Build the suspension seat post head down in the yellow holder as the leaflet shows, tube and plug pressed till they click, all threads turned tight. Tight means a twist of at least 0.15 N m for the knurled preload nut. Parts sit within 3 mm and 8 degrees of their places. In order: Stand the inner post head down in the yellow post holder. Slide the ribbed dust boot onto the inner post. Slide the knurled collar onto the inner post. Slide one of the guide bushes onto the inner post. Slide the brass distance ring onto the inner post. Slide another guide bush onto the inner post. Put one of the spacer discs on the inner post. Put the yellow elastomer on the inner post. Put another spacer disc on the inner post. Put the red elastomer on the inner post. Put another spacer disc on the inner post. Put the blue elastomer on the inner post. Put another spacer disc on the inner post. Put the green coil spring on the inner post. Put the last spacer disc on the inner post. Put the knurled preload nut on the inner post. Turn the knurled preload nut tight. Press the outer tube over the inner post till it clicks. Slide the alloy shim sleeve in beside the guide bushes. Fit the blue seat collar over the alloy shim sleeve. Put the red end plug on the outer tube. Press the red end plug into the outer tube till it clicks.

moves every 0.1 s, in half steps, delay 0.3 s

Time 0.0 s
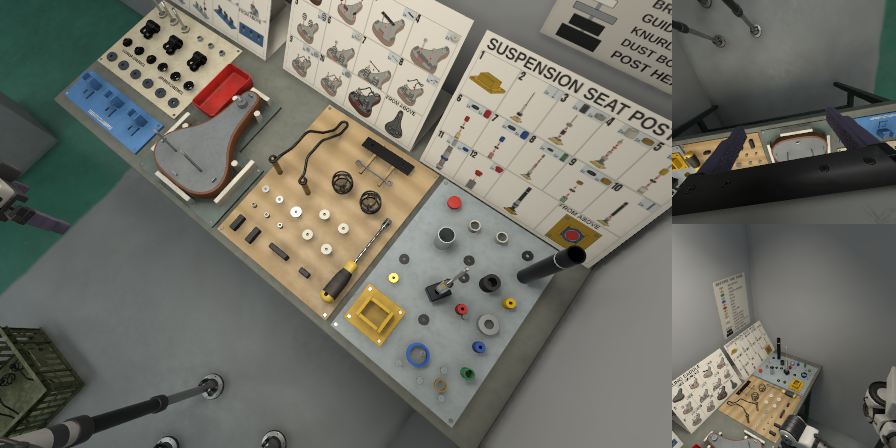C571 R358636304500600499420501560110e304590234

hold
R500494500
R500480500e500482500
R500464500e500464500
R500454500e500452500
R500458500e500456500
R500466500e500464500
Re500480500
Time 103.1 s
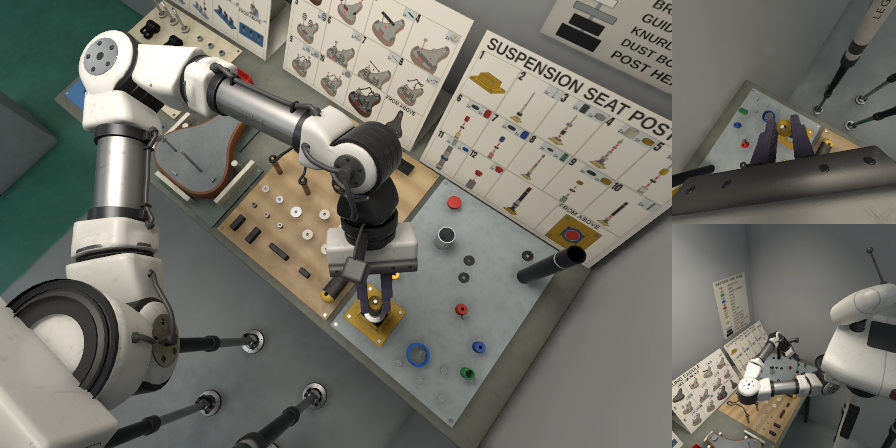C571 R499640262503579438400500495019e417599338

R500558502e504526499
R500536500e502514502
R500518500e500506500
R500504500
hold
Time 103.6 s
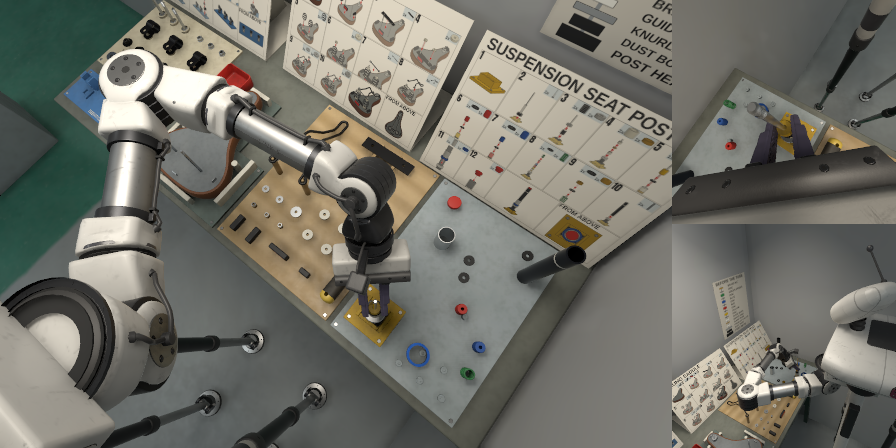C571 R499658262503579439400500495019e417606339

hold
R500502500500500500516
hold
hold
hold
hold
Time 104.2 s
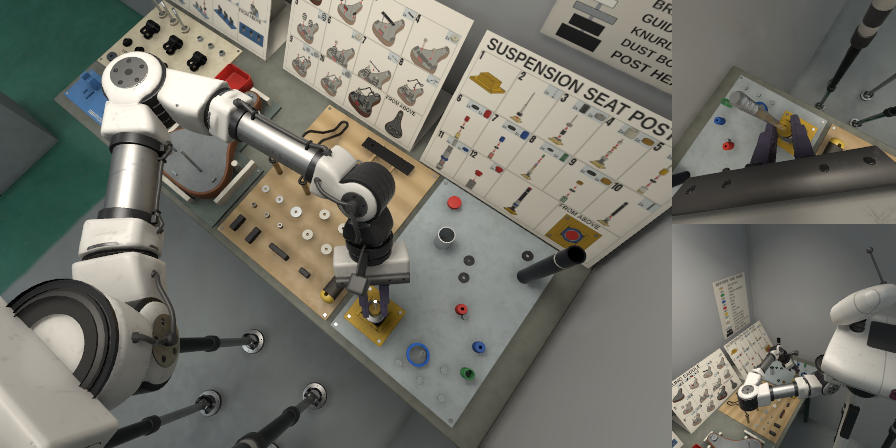C571 R499659262504579438400501495022e417606339

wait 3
R499502514
R497506531502498502500
R499518553506494501500
R507532570508490501500
R526548579511488502500
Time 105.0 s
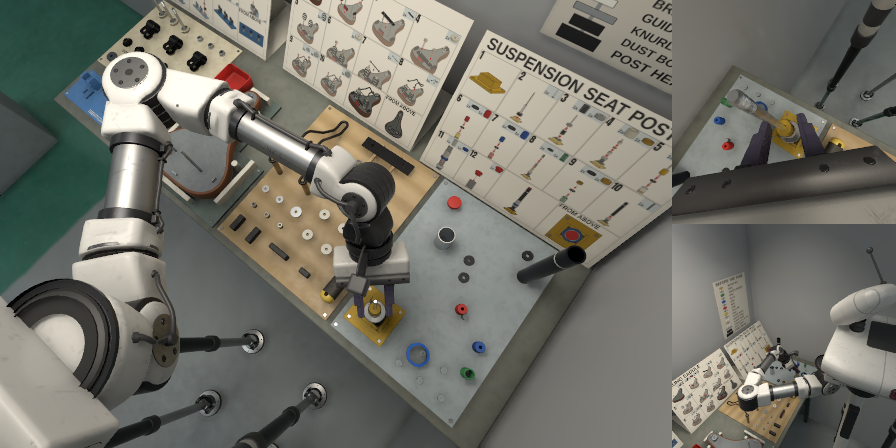C571 R499659264503579439400500495035e415606338

R544560577514492501500e527502503
R559570569514498501500
R562574560514504501500
R553574547513508502500
R543572537510508500500
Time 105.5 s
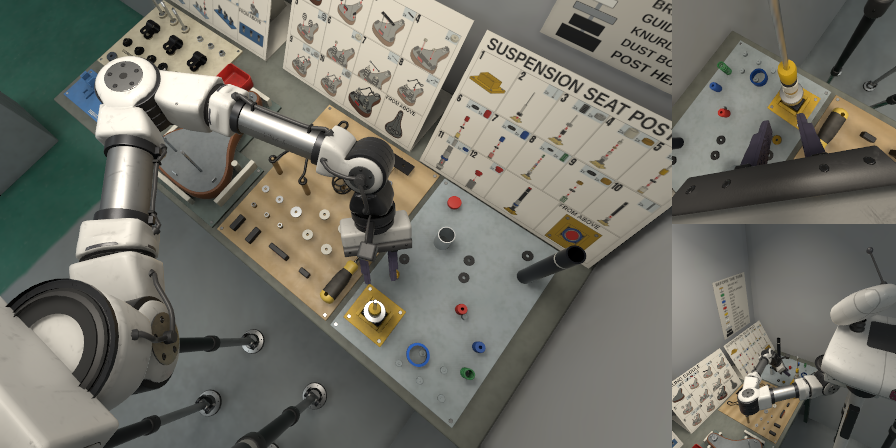C571 R505670281507584446401500488035e417608339

R527558524506506499500e536518498
R512540512504504499500e522508498
R505520505e508506499
Re502506500
hold
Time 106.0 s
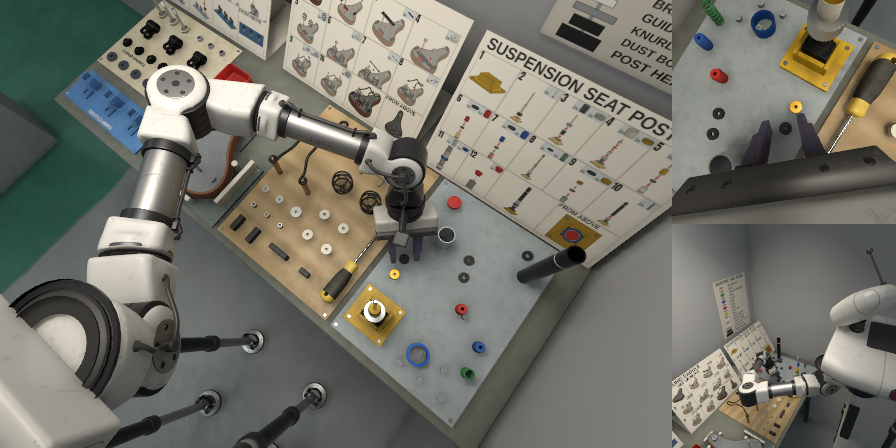C571 R516687291503588452400500494035e429614339

hold
hold
hold
R500512498
R499526496
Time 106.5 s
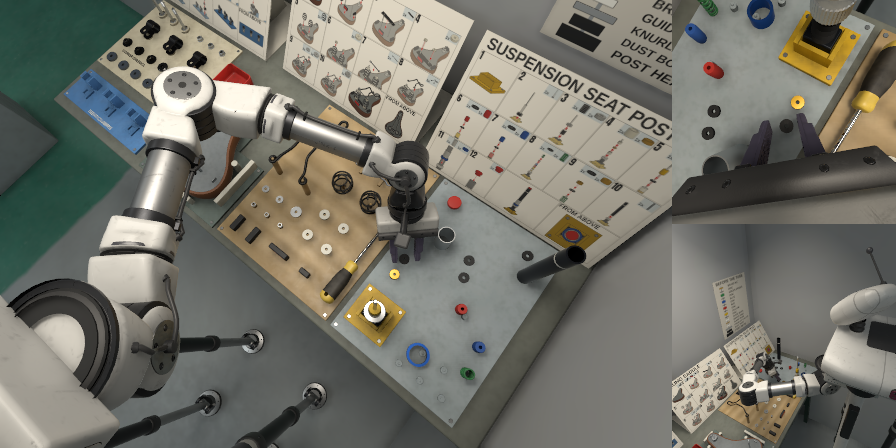C571 R516689291503588453400500494035e429614338

R499534496
R502530500
R502520500
hold
hold
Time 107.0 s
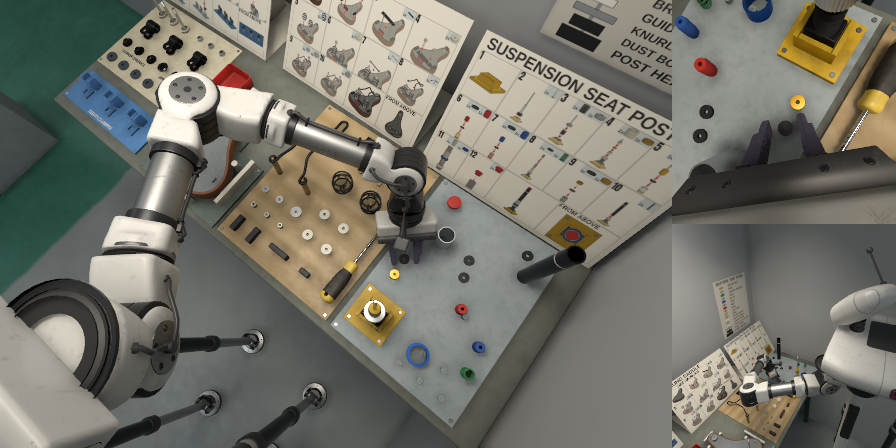C571 R516694291503588453400500494035e430618338

R500498500500500500465
hold
hold
hold
hold
hold
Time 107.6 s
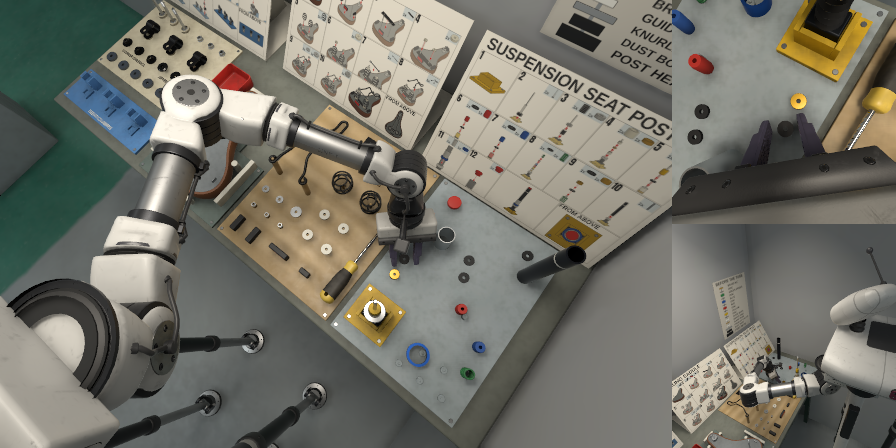C571 R516695291503588453400500494023e430618338

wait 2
R498486498
R497468496
R492440491e489464504
R485418482500496500500e480452504
R480398481500490500500e469440506
R476390480500488500500
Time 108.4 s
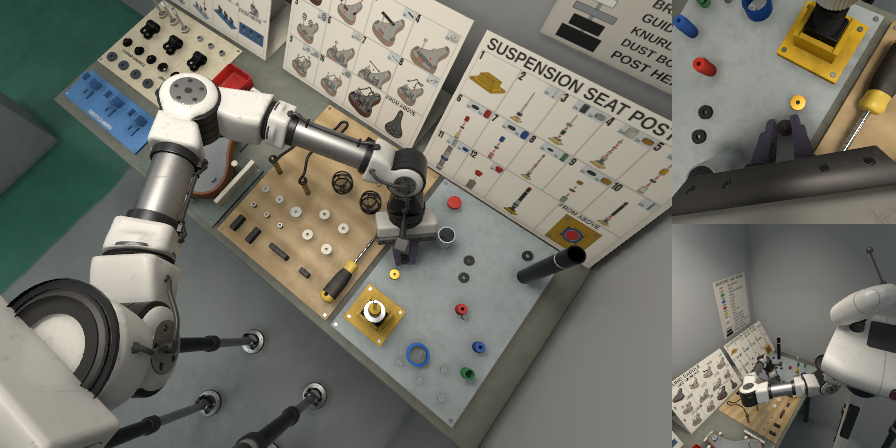C571 R516691290503588453400500494019e429615338

R474388482498488500500
R476382480498488500500e462434495
R473386472e468436494
R469388463e476438490
R467394455498506500500
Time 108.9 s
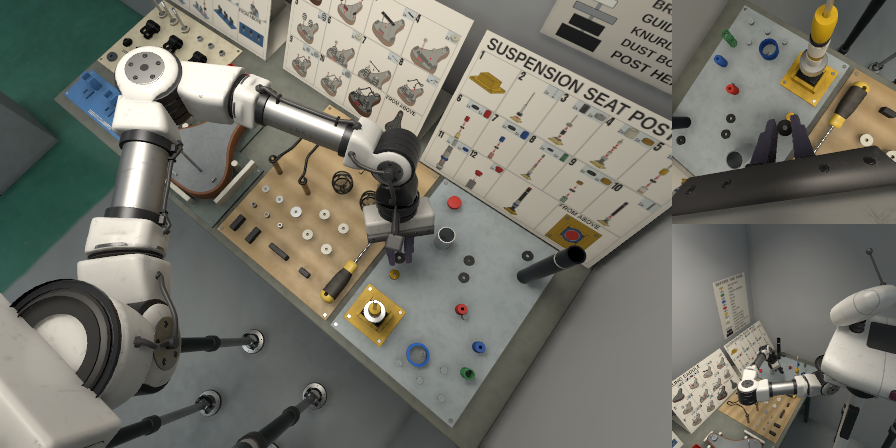C571 R510664286507588454401500485019e420600338

R466400449498512500500
R470406446498514500500
R472418448498514500500
R480442457498512500500e511470494
R488464470498508500500e509480496
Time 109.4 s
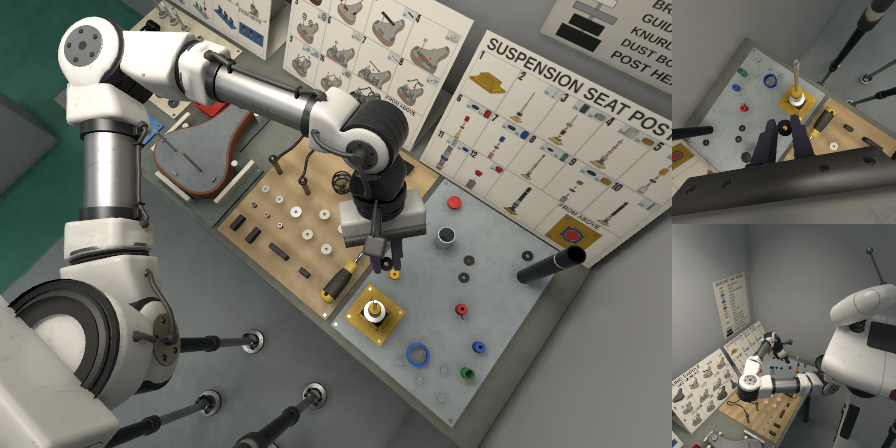C571 R502637275506588454401500488019e415587336

R495484483
R499496494500502500500
hold
R500500500
R500500498
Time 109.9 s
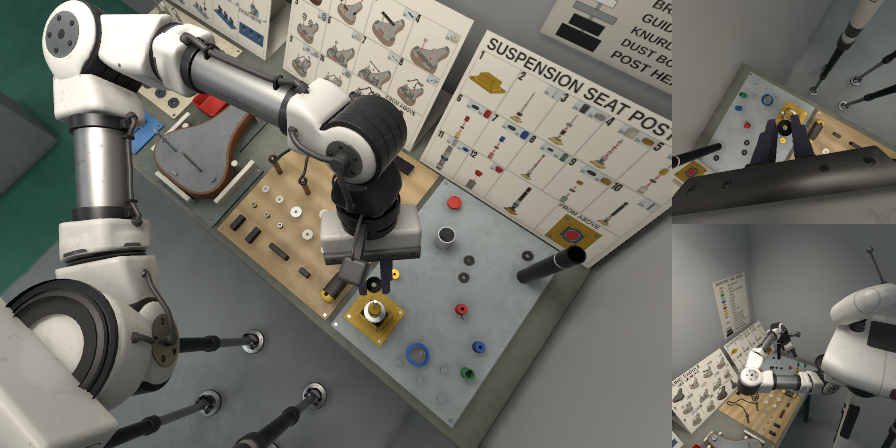C571 R499626267503588453400500495020e417582335

R500500490
R500500480
R501502473
R502502477
R501504486
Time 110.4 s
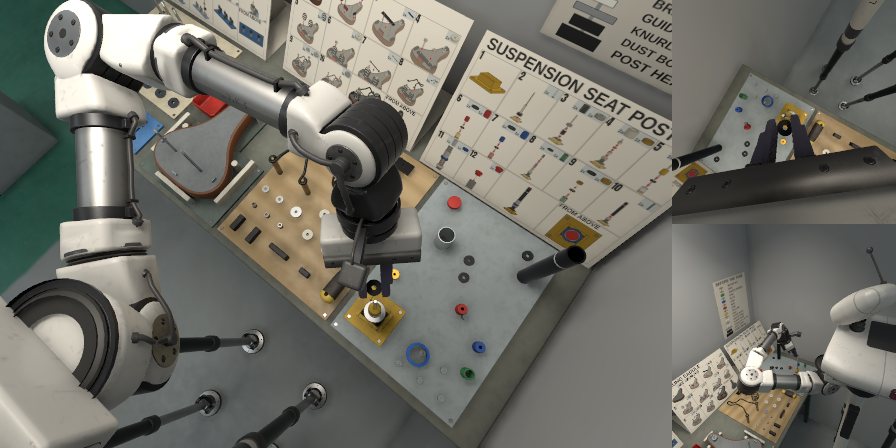C571 R499626265502588453400500495020e418582335

R501506496
R500510500
R500518500
R500532500
R500546500
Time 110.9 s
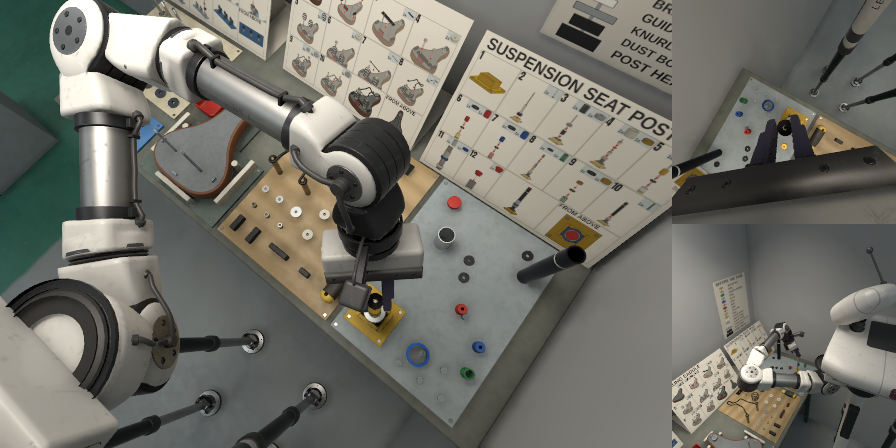C571 R499628262502588453400500495019e420582335

R500564500
R500578500e503524506
R500584500e505524505
R500578500
R500560500
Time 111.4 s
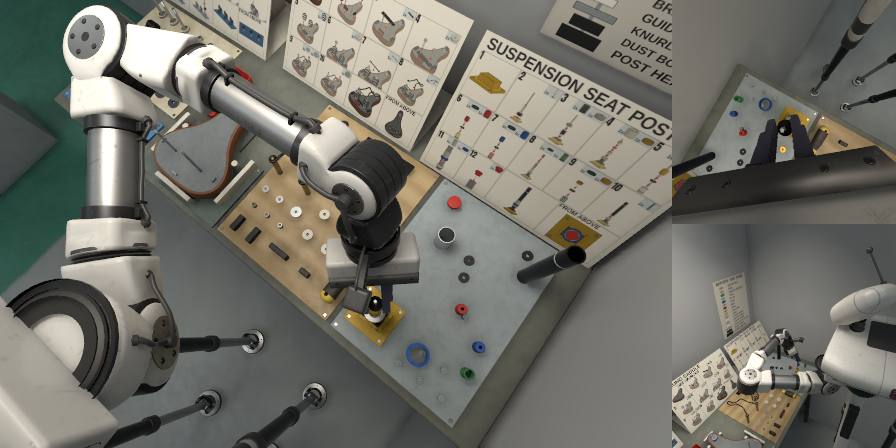C571 R499641262502588453400500495019e421587337

R500540500
R498520502
hold
R500500500
hold
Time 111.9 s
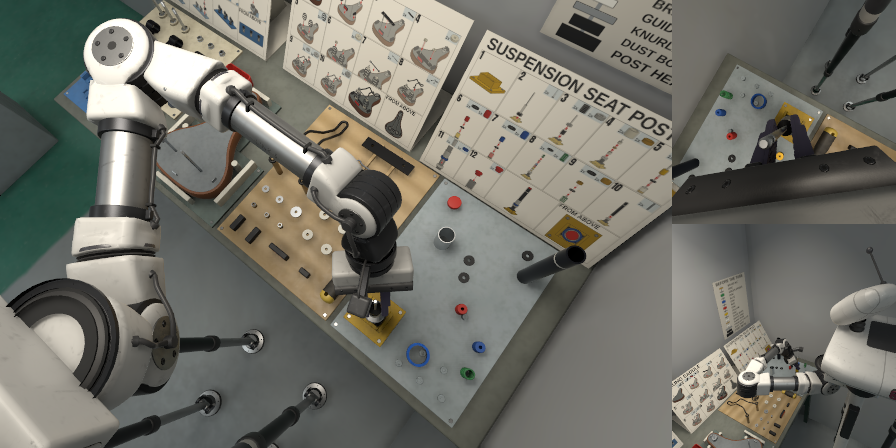C571 R499654262502588453400500495019e422592338

hold
hold
R500500500500500500516
hold
hold
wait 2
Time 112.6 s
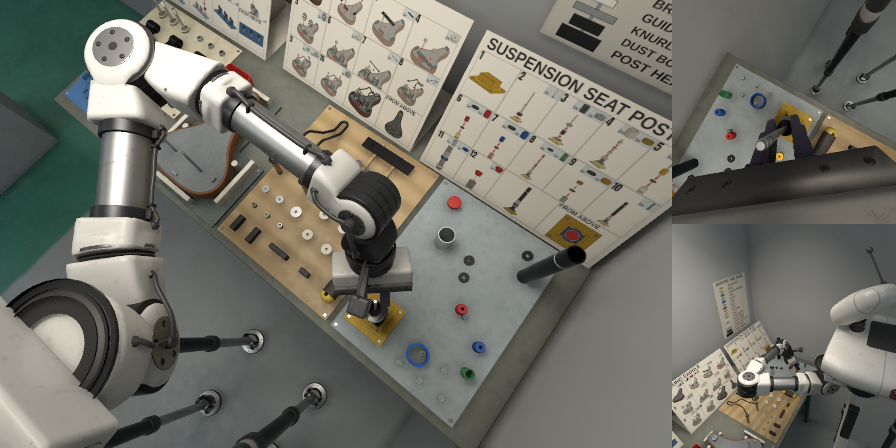C571 R499654262503588453400500495019e422592338

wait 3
R498502513
R499502527500498500500
R502506544500494500500
R512512555500492500500
R538524550
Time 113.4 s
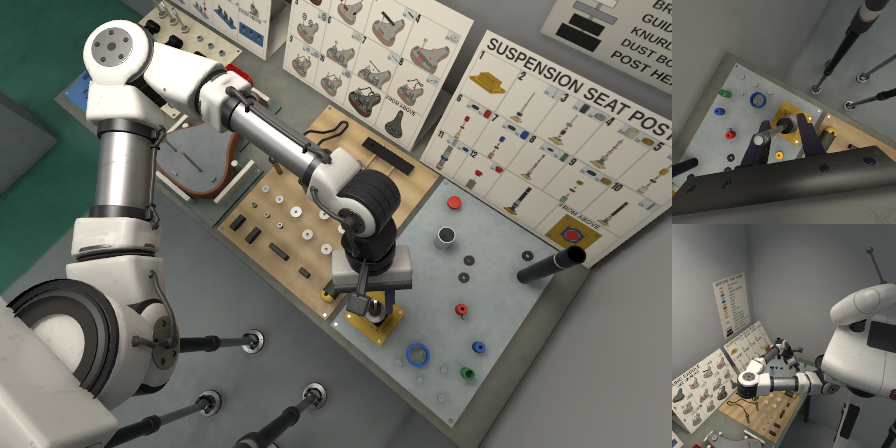C571 R499655264503588453400500495035e420593338

R562534538e549516503
R583542520
R594546505
R598550488
R594554479502502500500
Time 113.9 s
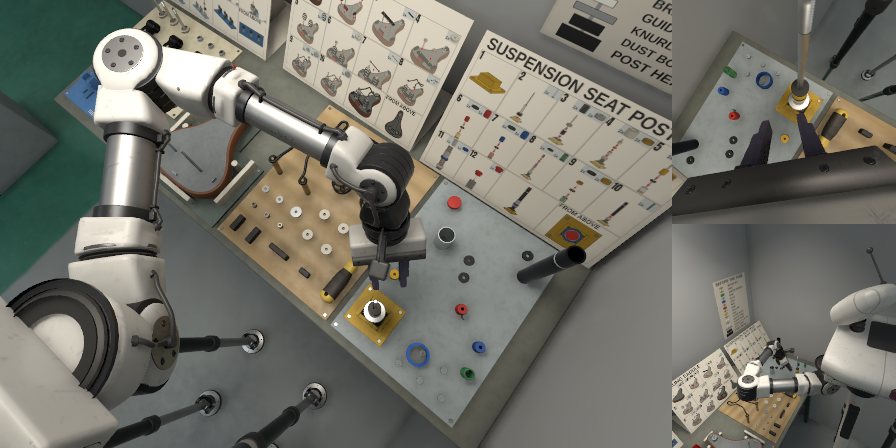C571 R510661275504588453400500491035e426597338

R590556471502504500500e602534481
R587558466e601530474
R577558464500502498500e584530473
R563554464
R540542474
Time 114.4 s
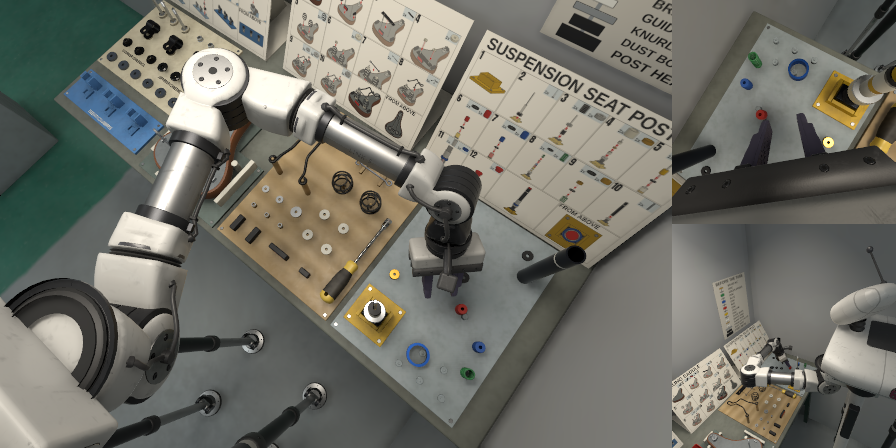C571 R533675270502588453400499494035e452606335

R521530484
R509516492
hold
hold
hold
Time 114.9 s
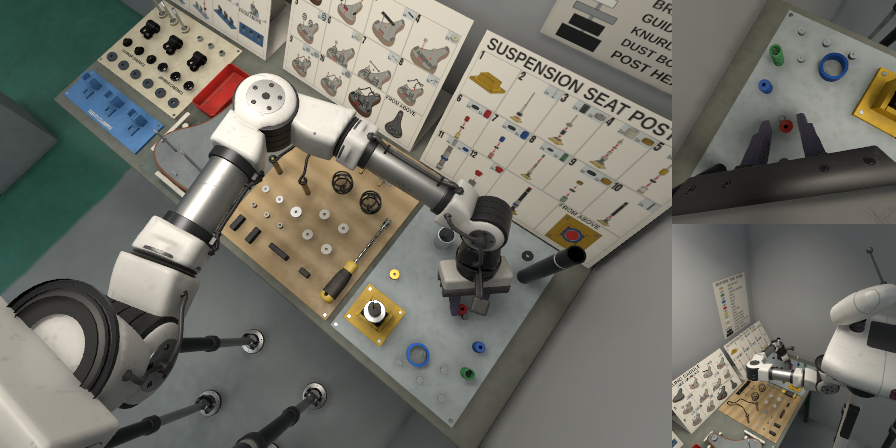C571 R543685264503588453400500494035e462612330

hold
R500514502
R499528504
R499536504
R500532502
R500520500
R500508500
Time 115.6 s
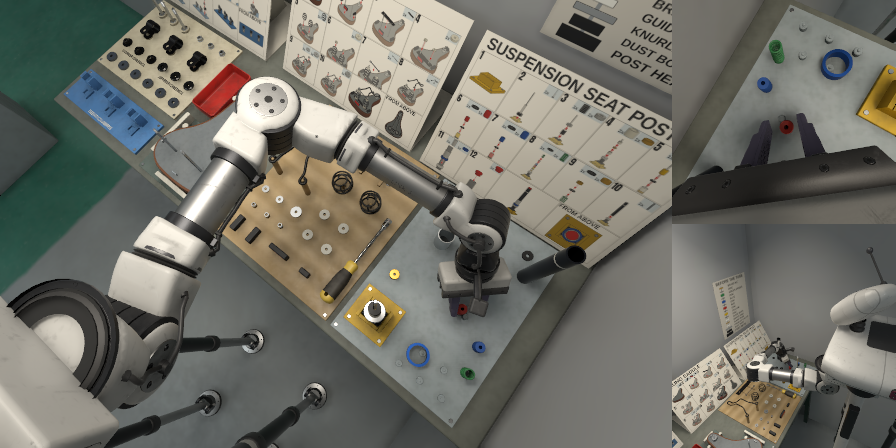C571 R543689265503588453400500494035e462615330

hold
R500500500500500500465
hold
hold
hold
hold
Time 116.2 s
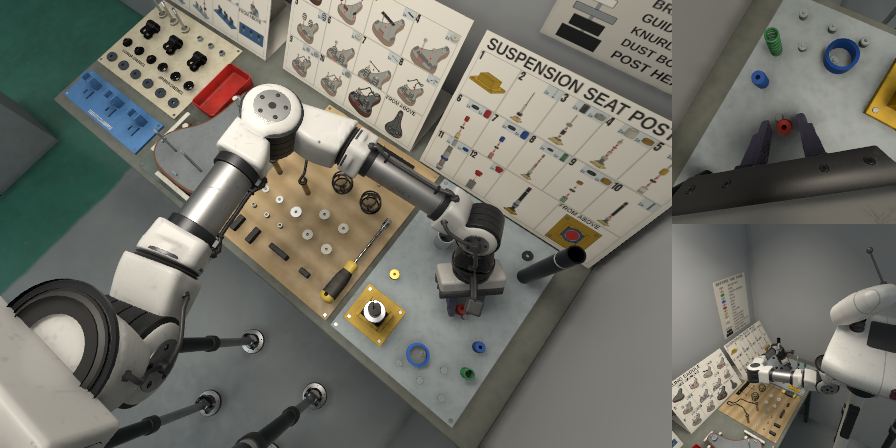C571 R543692265503588453400500494035e462617330

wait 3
R500486500
R498470500e502474502
R488444500e489462508
R474424501e472452515
R457410508
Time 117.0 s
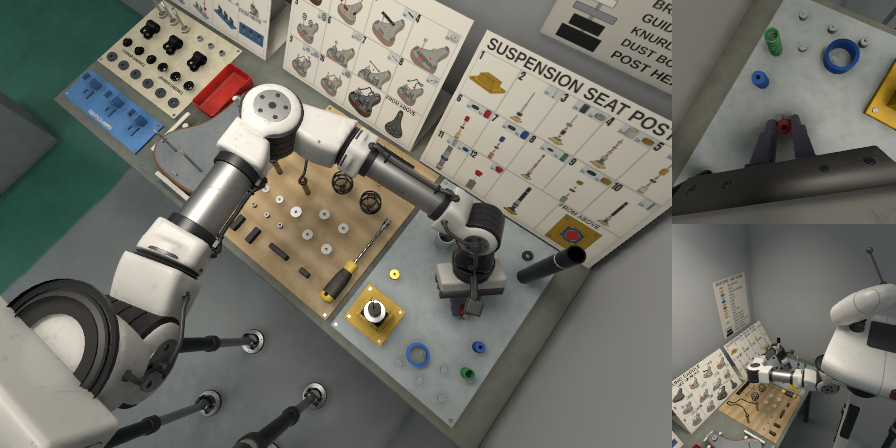C571 R543690265503588453400500494020e462615330

R446406514500498502500
R441402521
R440402525498498502500e430444517
R443404531498498500500
R445404530
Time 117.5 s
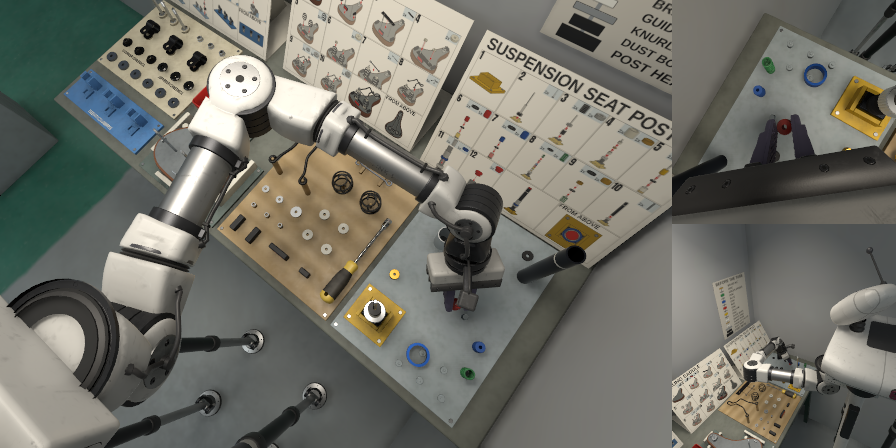C571 R533670267504588454400500493020e450602335

R443402524
R440402515500502502500
R433406502500504502500e436456497
R427412491e436458493
R427422481498504500500e438466493
